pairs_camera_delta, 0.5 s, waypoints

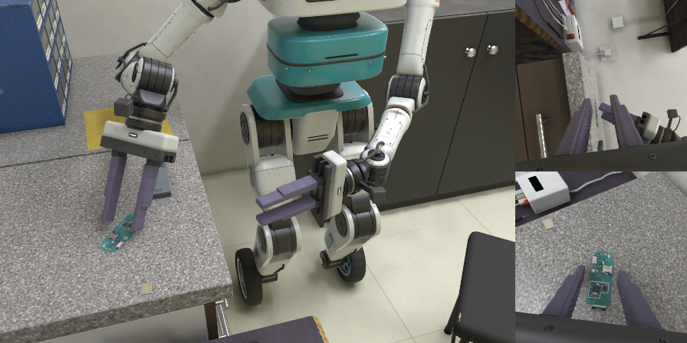R -241 85 820, -23 97 6, -92 -23 32, 52. L 13 71 828, -86 30 -40, -1 -81 -59, 30. Camera 581, -1 -81 -59

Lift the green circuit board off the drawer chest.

R: position x=-3 y=+16 z=+8 rotation rx=-0.1 ry=+0.0 rz=+0.0 | L: position x=+0 y=+0 z=+0
